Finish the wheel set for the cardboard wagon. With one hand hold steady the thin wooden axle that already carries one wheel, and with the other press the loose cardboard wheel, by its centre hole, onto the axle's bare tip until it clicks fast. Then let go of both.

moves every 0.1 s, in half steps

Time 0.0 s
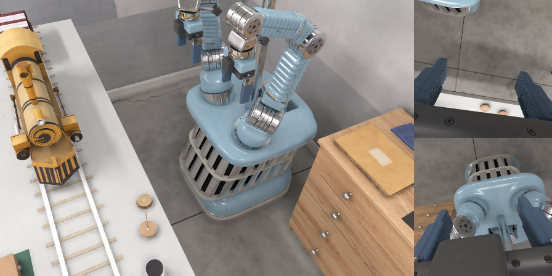C548 R491688507500600500453500588094e503667576 L527688463500600500547500412094e582667506

R501498501 L501496501
R499502493497498500500 L498500494500492506500
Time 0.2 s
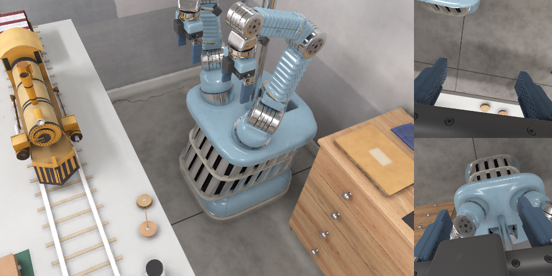C548 R491688507500600500453500588094e503667576 L527687463500600500547500412094e582667506

R493508480493494501500 L493508480499480511500
R485518459489488502500 L485516462502466520500
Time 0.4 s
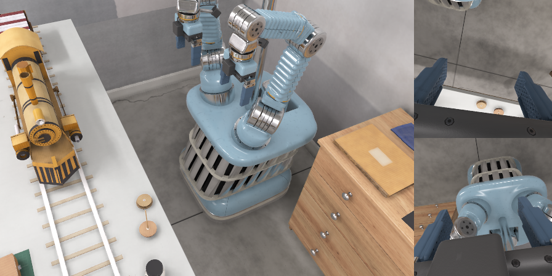C548 R490689505500600498450502587094e503668576 L526689460495600500555503416094e582667507

R479526443484482503500 L479522446503452527500
R475532429481478503500 L474526435506442534500
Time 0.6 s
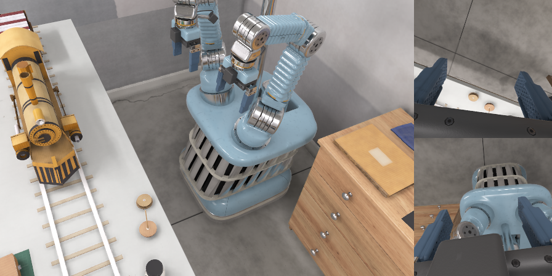C548 R488691500499600494446505584094e502668574 L524691456488599500564508423094e582667507

R472536420478476506500 L470530427510436539500
R472538418477476507500 L468530424515434541500
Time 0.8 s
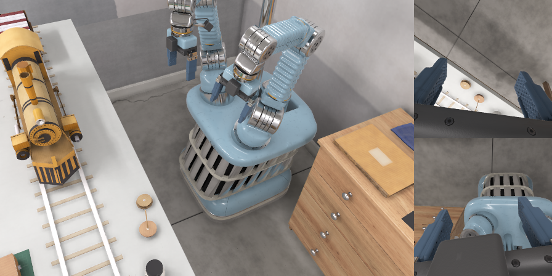C548 R485695492499599487440509579094e501669571 L521694449476597500577519439094e581667507

R471540416475476508500 L466530423519432542500
R470538417475476508500 L466528423524434543500
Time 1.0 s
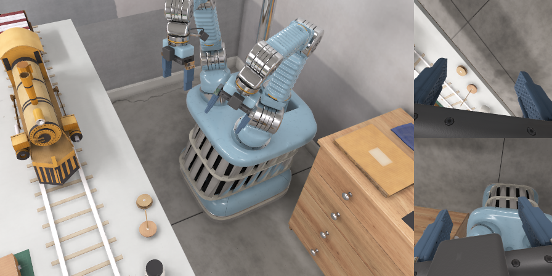C548 R482700482497597478432515572094e500670569 L517698439460592499586537465094e580667507

R471538416477476510500 L466528423529436541500e484496479
R472540418478476511500 L465528424531440542500
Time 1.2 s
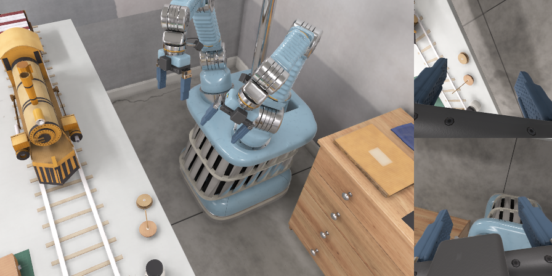C548 R479704473496595470426517565094e498671566 L513701432448585498585551488094e579666504

R472540418478476511500 L465528424536442543500
R474540419477478513500 L463528426541444544500
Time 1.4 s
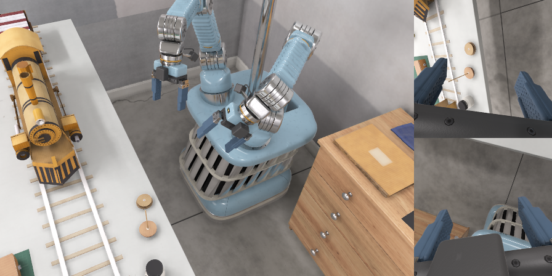C548 R476709465496593464420518557094e497672563 L510704424437577497577563510094e578666501

R472540418477478513500 L463528426546446542500
R472540418475478514500 L462528427548450543500
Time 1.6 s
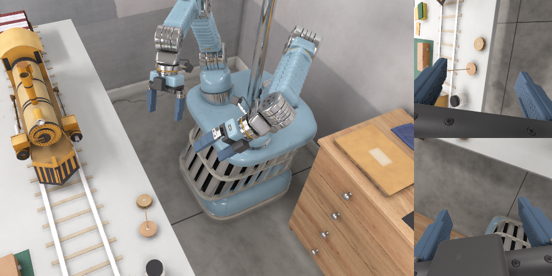C548 R474713457495590457415519550094e495674560 L506707417427568497564569534094e577666495

R472542420478478514500 L460526428550456544500
R475542421476478516500 L459526427554458546500
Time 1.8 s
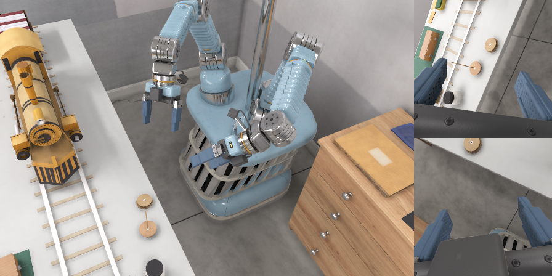C548 R471718449494586450411518542094e493676557 L502710409418557496547570554094e577667489

R477544419478478517500 L459526430555462544500
R475544421476480518500 L456526432560466543500
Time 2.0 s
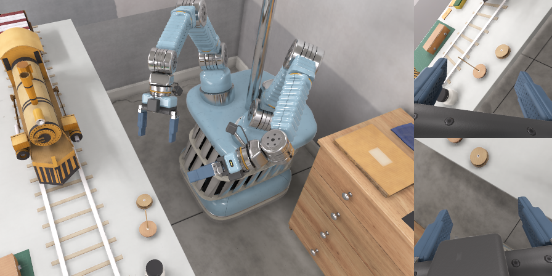C548 R469721443493583445408516536094e492678553 L500712404413549495533565568094e576669481

R476546422478480517500 L453526435561472545500
R479546425478482517500 L448524439564476545500
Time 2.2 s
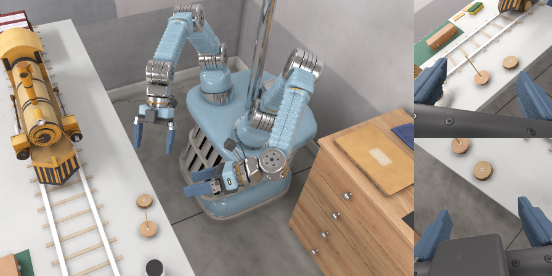C548 R467726435493579439405513528094e490681550 L495715397407537495517553583094e575671473

R481550424478480520500 L444526440565480546500
R483548430478482520500 L442522450561486542500
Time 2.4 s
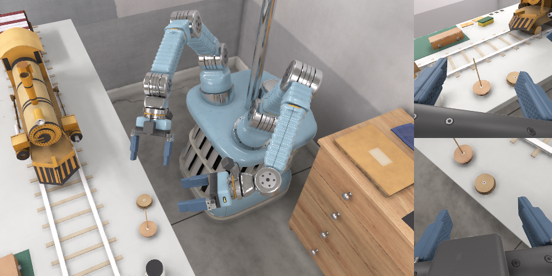C548 R464733426492572431402508519094e487685545 L488719389402520495501530596094e573675464

R487546440481486517500 L443520463556490539500
R490536455485490513500 L452512479543494531500
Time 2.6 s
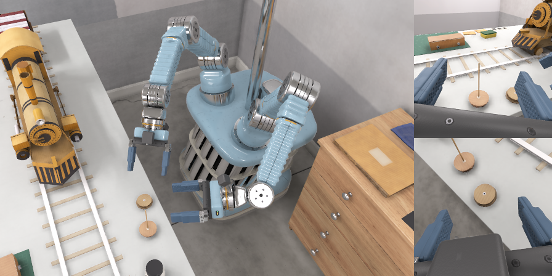C548 R463736421492568428401504516094e485688542 L484721387401512495497516599094e571679456

R496526471489492512500 L464506489531496523500
R498512486 L477498499516498512500
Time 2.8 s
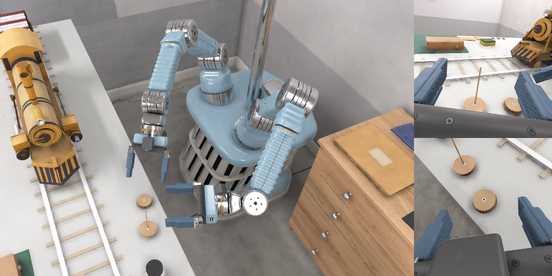C548 R462739418491565425401501513094e484690540 L480722385400504494495504600094e570682452

R500504494497498503500
L498496504501500501500
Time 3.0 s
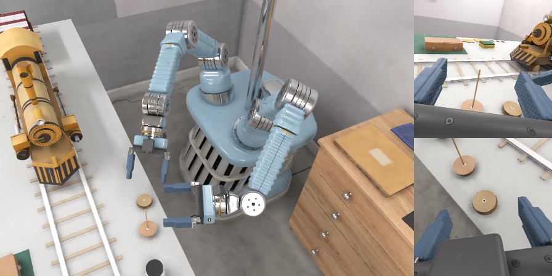C548 R462740417491565424401500512094e484691539 L479722385400502494494500600094e569682452

R500496503
hold
hold
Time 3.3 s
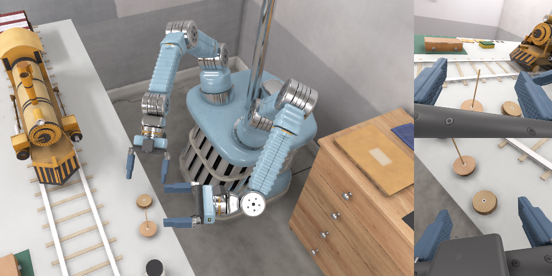C548 R462740417491564424401500512094e484691539 L479722385400502494494500600094e569682452

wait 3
R501494504 L500494503
R501492504 L501492504
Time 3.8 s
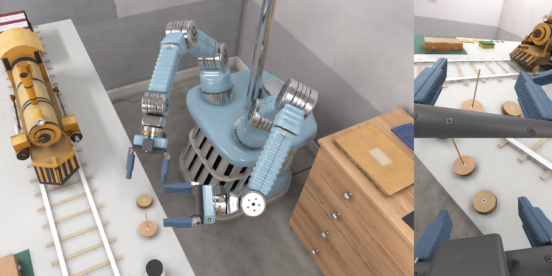C548 R462740417491565424401500512094e484691539 L479722385400502494494500600094e569682452

hold
hold
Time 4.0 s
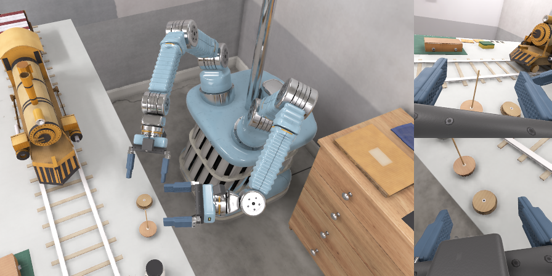C548 R462740417491564424401500512094e484691540 L479722385400502494494500600094e570682452

hold
R501504489500500500476 L492516499500500500476
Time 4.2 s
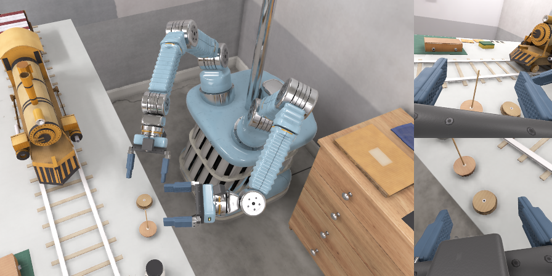C548 R462740417491564424401500512094e484691540 L479722385400502494494500600094e570682452

R499512477500502500470 L482536497500500500460e497522473
R498528464 L468558497500498500461
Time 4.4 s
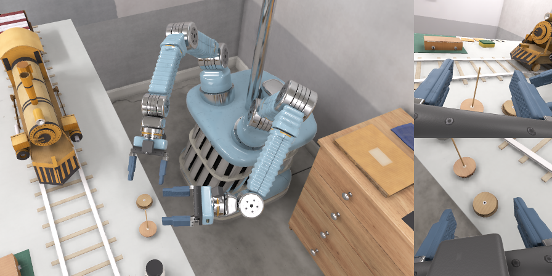C548 R462741415491565424401500512075e484693537 L477725385400502494494500600071e569684450

R495536461 L459564496500498500460
R497540463 L448558498500498500467
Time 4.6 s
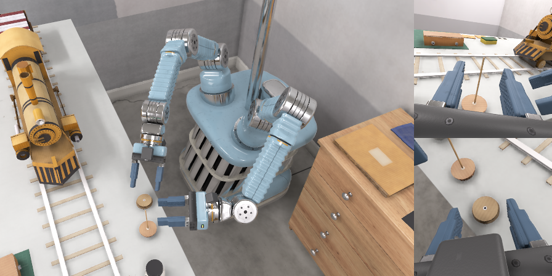C548 R462745411490565424401500513064e484697533 L473732384400502494493500600042e568687446

R496536471497502500500 L446542497
R500526482 L456522499
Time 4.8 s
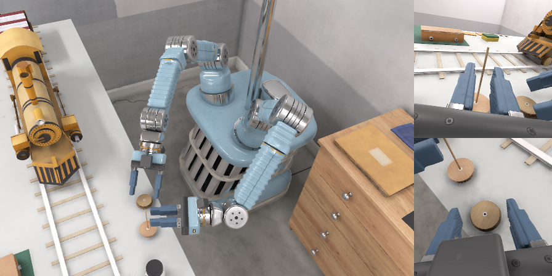C548 R461749407490565424401500513064e484701530 L468737384400502493493500600024e565690442

R499518490499502501477 L470508500500498500476
R500506497500498500500 L486498502500500500500
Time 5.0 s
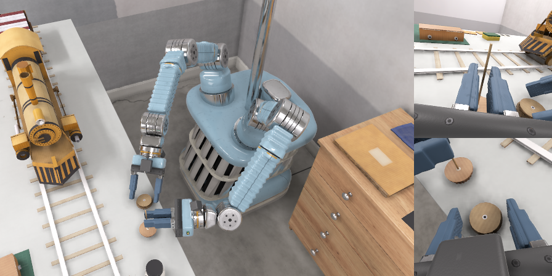C548 R461751406490564424401500514061e485702529 L465739383400502493493500600009e564692441

R500500500500496500500 L496496504500504500500
L500496503
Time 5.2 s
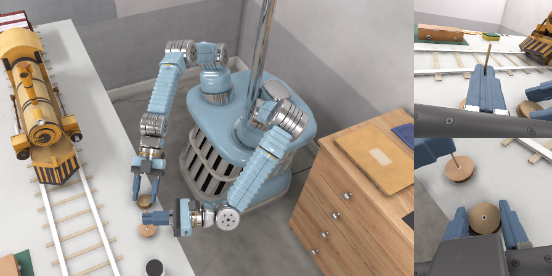C548 R461752406490564424401500513044e484703528 L464738384400502493493500600001e563692440

R501496501
hold
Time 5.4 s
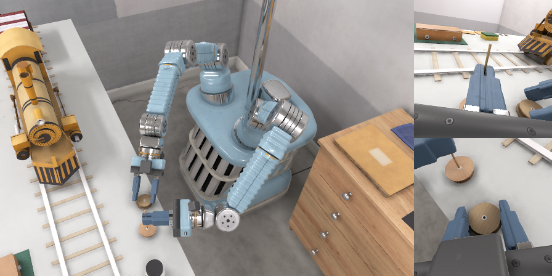C548 R461752406491564424401500512044e484703528 L464739384400502494494500600001e563693440

R503496503500500500495
hold
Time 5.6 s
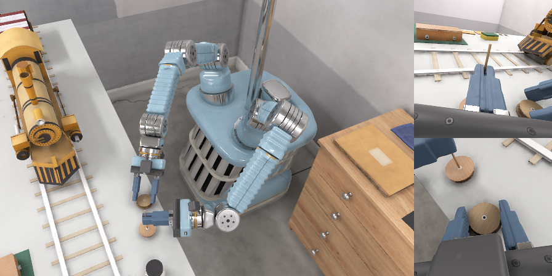C548 R461752406491564424401500512044e484703528 L464739384400502494494500600002e563693440

hold
R500496503
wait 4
R502478511 L496486514
